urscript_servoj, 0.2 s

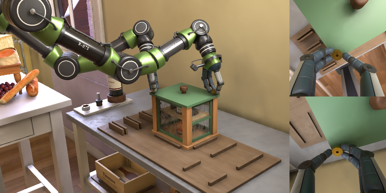R joints 4 47 63 -41 -104 -92, 734 -337 219, 14 -2 -99, 19 98 1, 21, tips 0 -22 145, 12 17 146, -12 16 146. L joints -31 39 78 42 -107 100, 574 -156 219, 11 -8 -99, -57 -82 0, 21, tips 0 20 144, 12 -19 146, -12 -18 146. Torso joints 709. Base. Camera -236 -1291 688, 52 78 -34, 82 -57 -6
servoj([0.0676, 0.8156, 1.1058, -0.7239, -1.8100, -1.6123]) # right
rq_move(212) # right
set_thumb([0.000, -0.022, 0.145]) # right
set_index([0.012, 0.017, 0.146]) # right
set_middle([-0.012, 0.016, 0.146]) # right
servoj([-0.5388, 0.6749, 1.3637, 0.7390, -1.8591, 1.7387]) # left
rq_move(212) # left
set_thumb([0.000, 0.020, 0.144]) # left
set_index([0.012, -0.019, 0.146]) # left
set_middle([-0.012, -0.018, 0.146]) # left
set_torso([0.709])
set_base([0.000, 0.000, 0.0000])

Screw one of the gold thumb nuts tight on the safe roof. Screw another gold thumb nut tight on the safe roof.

servoj([0.1110, 0.6987, 1.3197, -0.5153, -1.5126, -2.1724]) # right
rq_move(204) # right
set_thumb([0.000, -0.023, 0.145]) # right
set_index([0.012, 0.018, 0.146]) # right
set_middle([-0.012, 0.018, 0.146]) # right
servoj([-0.5852, 0.5908, 1.5142, 0.5118, -1.5914, 2.2175]) # left
rq_move(207) # left
set_thumb([0.000, 0.022, 0.144]) # left
set_index([0.012, -0.021, 0.146]) # left
set_middle([-0.012, -0.019, 0.146]) # left
set_base([0.000, 0.000, 0.0002])
